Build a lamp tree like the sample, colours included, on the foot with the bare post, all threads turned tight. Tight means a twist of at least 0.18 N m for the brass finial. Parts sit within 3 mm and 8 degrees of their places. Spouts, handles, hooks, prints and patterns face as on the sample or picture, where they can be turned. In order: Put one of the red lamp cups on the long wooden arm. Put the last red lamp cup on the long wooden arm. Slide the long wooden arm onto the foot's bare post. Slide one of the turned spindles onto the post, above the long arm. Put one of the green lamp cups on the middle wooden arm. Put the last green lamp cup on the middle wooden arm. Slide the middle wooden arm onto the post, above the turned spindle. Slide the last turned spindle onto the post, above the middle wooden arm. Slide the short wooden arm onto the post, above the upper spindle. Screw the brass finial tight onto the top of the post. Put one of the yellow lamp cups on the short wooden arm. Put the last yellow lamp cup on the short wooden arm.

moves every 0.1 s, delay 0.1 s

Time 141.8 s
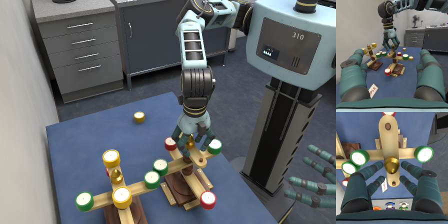C541 R516646381501600501582499557036t518474631i519526631m481525631r481475631e520580457 L571621338423507563564513576112t519566631i519434631m481434631r481566631e661633361

R506499512500428499500
R504499513499428500500
R502499513500428500500
R498499513500428500500
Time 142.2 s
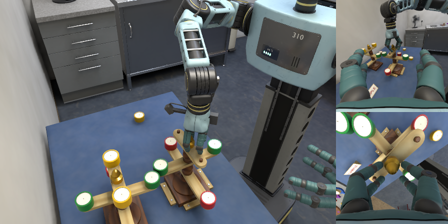C541 R518646384501600501508499600036t518474631i519526631m481525631r481475631e516580461 L571621338423507564564513576112t519566631i519434631m481434631r481566631e661633361

R496499513500428500500
R494500511500428500500
R492500510500428500500
R491500508500428500500
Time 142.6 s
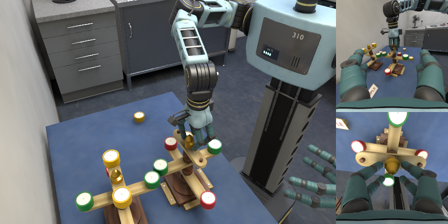C541 R517646388499600501429498570036t518474631i519526631m481525631r481475631e513582464 L571621338423507564564513576112t519566631i519434631m481434631r481566631e661633361

R490499506500428499500e495505504
R489499503500428500500e497504502
R489499501500427500500
R489500498500427500500
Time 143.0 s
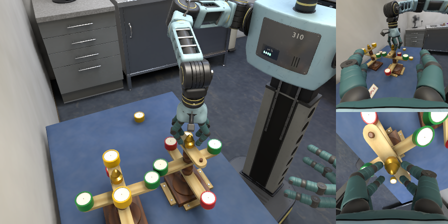C541 R513646389498600500401498490036t518474631i519526631m481525631r481475631e511583466 L571621338423507563564513576112t519566631i519434631m481434631r481566631e661633361

R490500496500428500500
R492500494500428500500
R494500494500432500500
R497499495500452500500
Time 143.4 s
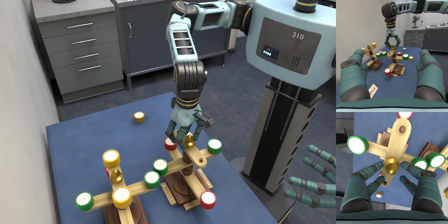C541 R509646387499600499445499417036t518474631i519526631m481525631r481475631e511586465 L571621338423507563564513576112t519566631i519434631m481434631r481566631e661633361

hold
hold
hold
R500500502500500500500
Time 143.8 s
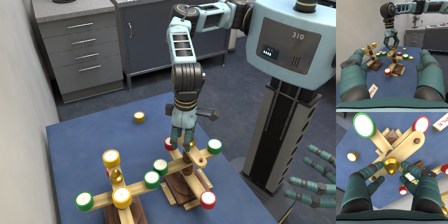C541 R509646386499600499473499404036t518474631i519526631m481525631r481475631e512587464 L571621338423507563564513576112t519566631i519434631m481434631r481566631e661633361

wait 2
R500499502t500505500i500494500m500495500r500504500
Ri500490500
Rt500505500i500495500m500495500
R501499503500504500500t500501500i500500499m500495500r500504501
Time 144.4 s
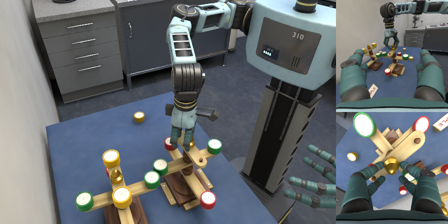C541 R509646386499600499473499404027t518478631i519522631m481522631r481478631e512587464 L571621338423507563564513576112t519566631i519434631m481434631r481566631e661633361

R502499506500525500500i500501500m500495500r500504501
R504500509500548500500r500504500
R507500510499565500500t500507498i500489497m500491497r500508497e497493505
R508500509500571501500t500520492i500471487m500475487r500525487e500491503
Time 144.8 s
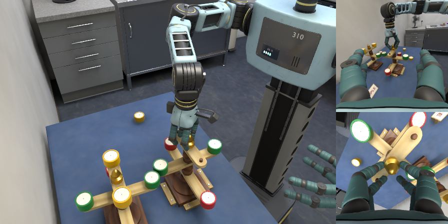C541 R510646388499600500441499419029t518478631i519523631m481517631r481482631e511586465 L571621338423507564564513576112t519566631i519434631m481434631r481566631e661633361

R510499507500573500500t500529485i500457474m500463475r500537475e502490500
R511499505500573500500t500529485i500458474r500531478
R512498502500573500500t500528487i500459476m500476484r500525484
R511498500500573500500t501526488i500460477m500477485r500523485
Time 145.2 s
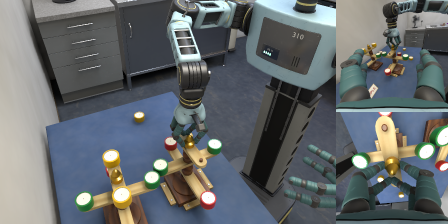C541 R513646389498600501400498493023t518481630i519521631m481504625r481494626e512583466 L571621338423507564564513576112t519566631i519434631m481434631r481566631e661633361

R511498498500573500500i500461478r500523486
R509498496499573500500t500525488m500478485r500522486
R508498494499573501500t500525489i500462479m500479486r500521487
R506498492500573501500t500524489i500463480m500480487
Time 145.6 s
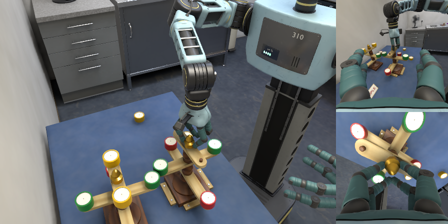C541 R517646388500600502432498573023t519481630i519521631m481504626r481494626e514581463 L571621338423507563564513576112t519566631i519434631m481434631r481566631e661633361

R504498491500573500500r500520487e513496487
R501498491499573500500t500523490i500464481m500481488r500520488
R499498491499572501500
R497498492500572501500
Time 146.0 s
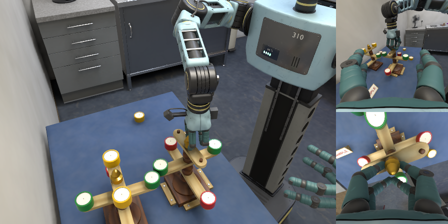C541 R518646384501600502514498599023t519481630i519521631m481504626r481494626e517580459 L571621338423507563564513576112t519566631i519434631m481434631r481566631e661633361

R495498493500573500500
R493498494500573500500
R491498496500573501500
R490498498500572501500i500465482r500519489
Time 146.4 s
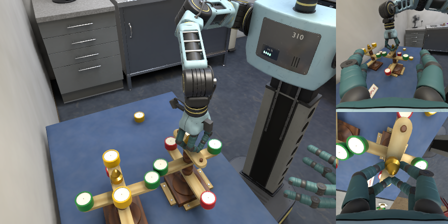C541 R515646381502600501585498552024t519481630i519521631m481504626r481494626e520580457 L570621338423507563564513576112t519566631i519434631m481434631r481566631e661633361

R490498501500573501500
R490498503500573501500
R490498506500573500500e502492501
R491498508500572500500t500522491m500482489
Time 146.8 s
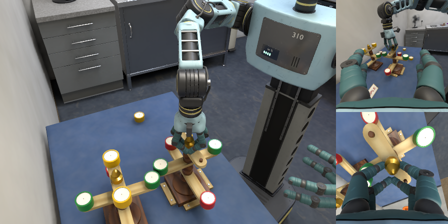C541 R512646381501600499594499467024t519481630i519521631m481504626r481494627e521578457 L570621338423507563564513576112t519566631i519434631m481434631r481566631e661633361

R492498510500572500500
R494498510500569501500r500518489
R497498508500549500500
R499498505500525500500i500466483
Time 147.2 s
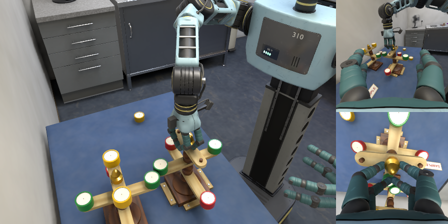C541 R509646383500600498537499407024t519481630i519520631m481504626r481494626e520574459 L571621338423507564564513576112t519566631i519434631m481434631r481566631e661633361

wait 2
Rt500522491i500467483m500483490r500517490
R500498502t500517494i500474489m500487493r500513493
Rt500506499i500491498m500495498r500505498
Rt500499500i500501500m500501500r500499500
Rt500497500i500503500m500503500r500497500
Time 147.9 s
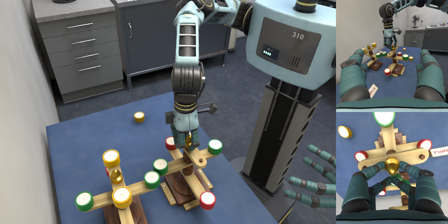C541 R509646384500600498525499403025t519479631i519521631m481505627r481493627e520574459 L571621338423507563564513576112t519566631i519434631m481434631r481566631e661633361

R500499501500495500500t500496500i500505500m500505500r500495500
R502499498500475500500t500494499i500506499m500513502r500488502
R504500495500451500500t500495500i500503500m500515503r500486503
R507500494500435500500t500499500i500501500m500513503r500488503
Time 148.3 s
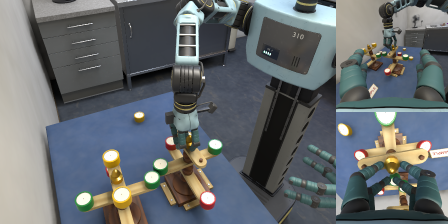C541 R509646383500600498540499409036t519474631i519526631m481513628r481486628e520575458 L571621338423507563564513576112t519566631i519434631m481434631r481566631e661633361

R508500494500429500500i500499500m500509502r500492502
R510500496500428500500
R511500498500427500500i500499500m500503501r500497501
R512500501500427500500
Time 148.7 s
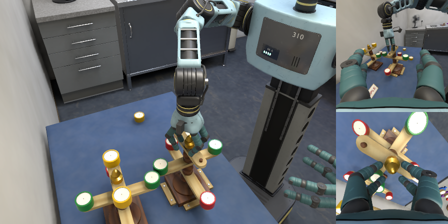C541 R512646380501600499596499470036t519474631i519526631m481524630r481476630e521579457 L571621338423507563564513576112t519566631i519434631m481434631r481566631e661633361

R512499503500427500500
R511499506500427500500
R510499508500427500500e497501503
R508500510500427499500e495501506
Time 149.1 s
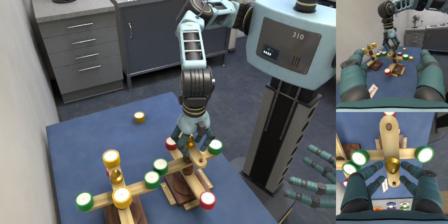C541 R516646381501600500583499556035t519474631i519526631m481525631r481475631e519580457 L571621338423507563564513576112t519566631i519434631m481434631r481566631e661633361

R506499512500428499500e494500506
R504499513500428499500
R501499513500428500500
R499500513500427500500
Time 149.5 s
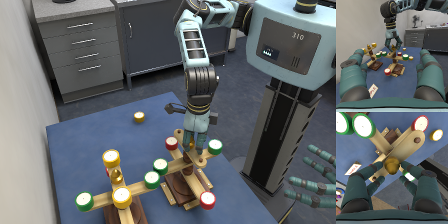C541 R518646384501600502509498600035t519474631i519526631m481525631r481475631e516580460 L571621338423507564564513576112t519566631i519434631m481434631r481566631e661633361

R496500512500427500500
R494500511500427500500
R492499510500427500500
R491499508500427500500
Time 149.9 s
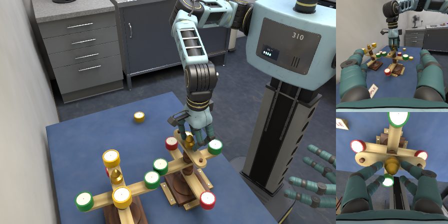C541 R516646388499600502429498570035t519474631i519526631m481525631r481475631e513582464 L571621338423507563564513576112t519566631i519434631m481434631r481566631e661633361

R490499506500428499500e495504505
R489499503500428499500
R489500501500427500500
R490500498500427500500
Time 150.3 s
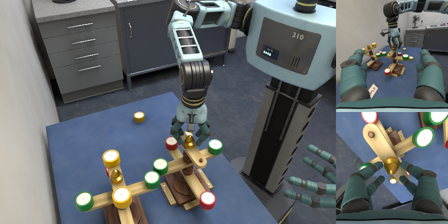C541 R513646389499600501401499489035t519474631i519526631m481525631r481475631e511583466 L571621338423507563564513576112t519566631i519434631m481434631r481566631e661633361

R490500496500427500500
R492499494500427500500
R494500493500431500500
R497499495500452500500
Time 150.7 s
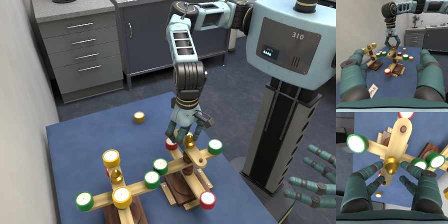C541 R509646387499600499446499416035t519474631i519526631m481525631r481475631e512587464 L571621338423507563564513576112t519566631i519434631m481434631r481566631e661633361

R498499498500476500500
R500499501
hold
hold
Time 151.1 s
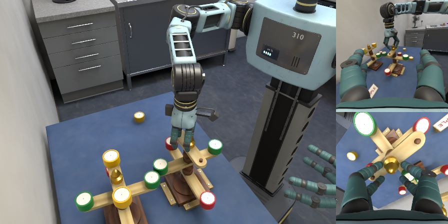C541 R509646386499600499475499403035t519474631i519526631m481525631r481475631e512587464 L571621338423507563564513576112t519566631i519434631m481434631r481566631e661633361

Rt500510500i500490500m500495500r500505500
hold
Rt500505500i500495500r500505500
R500500502499504500500t500499500i500501500m500495500r500505500
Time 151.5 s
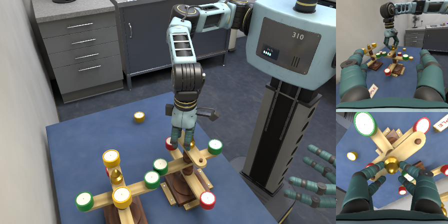C541 R509646386499600499474499403026t519479632i519521632m481521631r481479631e512587464 L571621338423507563564513576112t519566631i519434631m481434631r481566631e661633361

R502500505499525500500m500495500r500505500
R504500509500549500500t500508498i500489497m500493498r500508498e498494504
R507499510500566500500t500521492i500471488m500476489r500524489e499490504
R508499510500571500500t500530485i500458475m500464477r500536477e499492503
